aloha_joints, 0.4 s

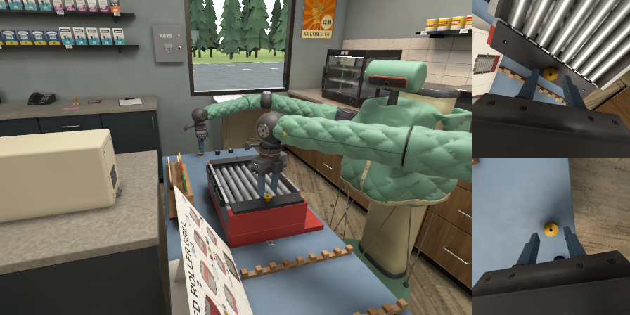R joints 102 62 -104 85 -84 86 -157, 838 -546 42, 0 0 -100, 0 -100 0, 46. L joints 119 48 -110 107 109 -87 166, 738 232 186, 0 0 -100, -93 -36 0, 44. Torso joints 485. Base. Camera 1038 898 613, -26 -88 -40, -96 28 0
[2.081, 0.843, -1.913, 1.870, 1.898, -1.520, 2.897, 0.40, 1.772, 1.079, -1.814, 1.487, -1.473, 1.505, -2.744, 0.42, 0.485, 0.000, 0.000, 0.000]

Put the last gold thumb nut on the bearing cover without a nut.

[2.081, 0.842, -1.913, 1.870, 1.898, -1.520, 2.898, 0.40, 1.765, 1.081, -1.814, 1.490, -1.479, 1.496, -2.742, 0.42, 0.485, 0.000, 0.000, 0.000]
